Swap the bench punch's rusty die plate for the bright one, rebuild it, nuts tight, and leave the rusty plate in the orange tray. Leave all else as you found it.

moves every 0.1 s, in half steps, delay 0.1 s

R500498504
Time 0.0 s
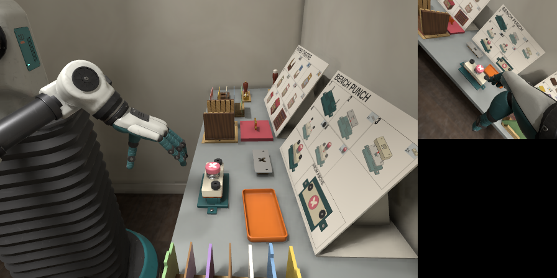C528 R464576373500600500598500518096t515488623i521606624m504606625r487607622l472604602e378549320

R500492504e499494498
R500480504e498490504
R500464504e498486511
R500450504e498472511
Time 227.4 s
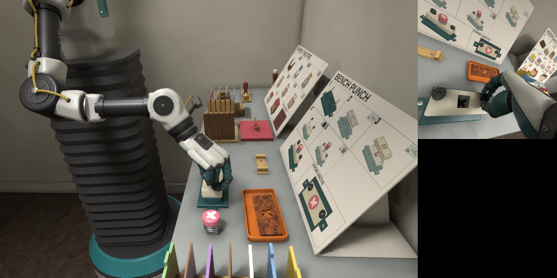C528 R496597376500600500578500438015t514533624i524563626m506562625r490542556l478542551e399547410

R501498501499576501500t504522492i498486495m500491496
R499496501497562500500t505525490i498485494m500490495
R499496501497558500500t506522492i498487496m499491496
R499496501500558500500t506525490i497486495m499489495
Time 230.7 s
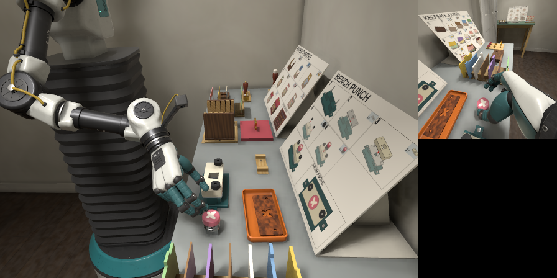C528 R489590355563577493490500400052t515513624i524580625m507581625r490541566l479539560e384541401

hold
R499498501500500500500
hold
R501500501
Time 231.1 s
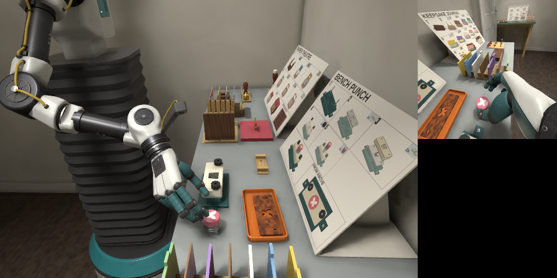C528 R489593355564577493490500400052t515513624i524580625m507581625r490541566l479539560e384542402

R508512500
R516526499
R517534500
R511536503
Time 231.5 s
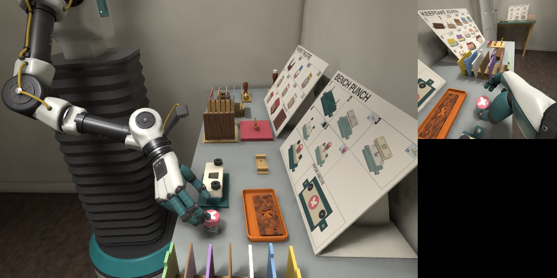C528 R491596354564577493490500400052t515513624i524580625m507581625r490541566l479539560e388545406

R506532503
R501526501
R499514501
hold
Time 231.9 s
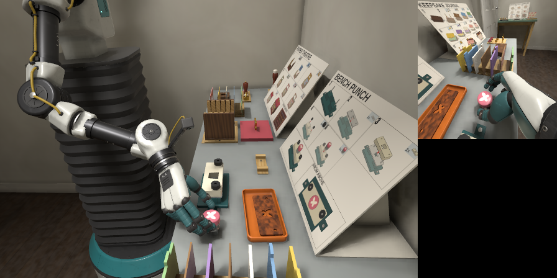C528 R492603354564577493490500400052t515513624i524580625m507581625r490541566l479539560e391547409

hold
Rt500507500i500494500m500494500
Rt500513500i500488500m500488500
Ri500488500m500488500
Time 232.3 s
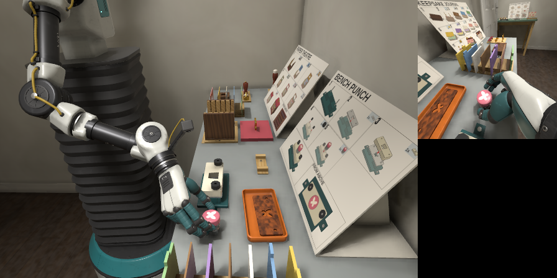C528 R492603354564577493490500400042t515519624i524575625m507575625r490541566l479539560e391547409

Rt500502500i500499500m500499500
Rt500506499i499499499m500499499r500500499l500500498
Rt501512497i499496498m499497498r500500497
Rt501513497i499494498m499495498l501500497
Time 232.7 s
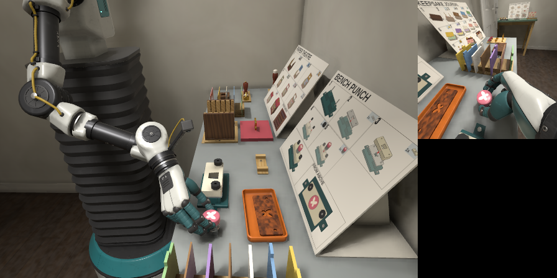C528 R492603354564577493490500400036t515522624i524572625m507573625r490541565l479539559e390547409

Rt501513497i499492499m500493498r500500497
Rr500500497l501501497
hold
Rr500500497l500500498
Rr500501497l500500498
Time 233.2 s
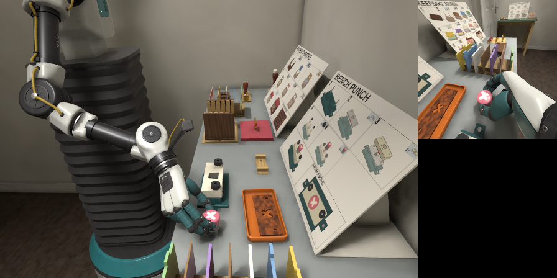C528 R492603354564577493490500401034t515523624i523571625m506572625r490541560l479540555e391547409

R500484503
R500460503r500501497l500501498
R503428503
R501400507
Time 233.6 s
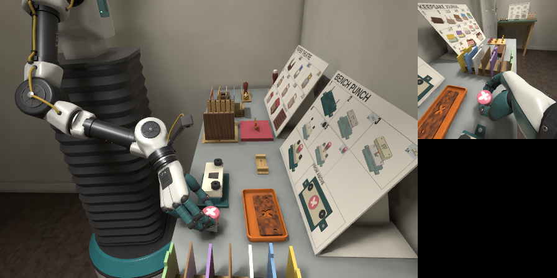C528 R492597354564577493490500401034t515523624i523571625m506572625r490541557l478541552e388545406

R502402531r500501499l500501499
R504430571
R506464605500498500500
R507484620
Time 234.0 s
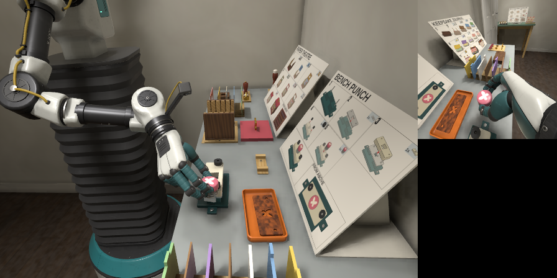C528 R492583363564577493490500400034t515523624i523571625m506572625r490542556l478542551e385541402

R507498618500496500500
R507510612
R507524588
R503534552
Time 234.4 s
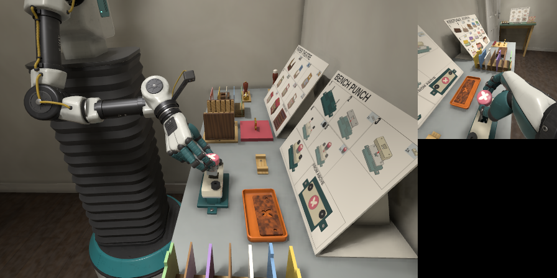C528 R494584387564577494492500400034t515523624i523571625m506572625r490542556l478542551e386555424

R502530520
hold
hold
R499496501
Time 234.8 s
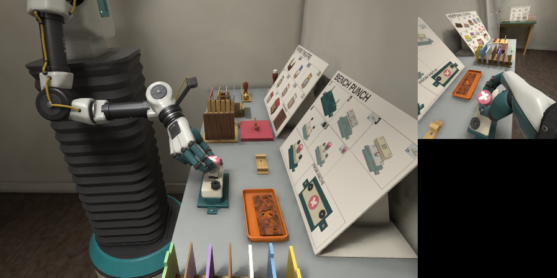C528 R494589389564577495492500400034t515523624i523571625m506572625r490542556l478542551e386556428

hold
hold
R500500503
R499504501500502497500
R499506501
